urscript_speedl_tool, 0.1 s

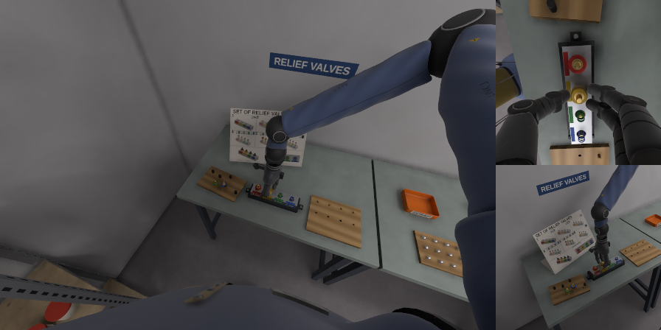R 101 747 470, 0 100 1, 45 -1 89, 28, tips 0 -26 176, 15 25 178, -15 25 178. Base. Camera 824, 0 77 64, 100 0 0

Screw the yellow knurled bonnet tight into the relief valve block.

speedl(in_tool([0.000, 0.000, 0.000, 0.00, 0.00, 0.00]), a=5)
rq_move(214)
set_thumb([0.000, 0.021, 0.010])
set_index([0.000, -0.037, 0.001])
set_middle([0.000, -0.039, 0.000])
set_base([0.000, 0.000, 0.00])
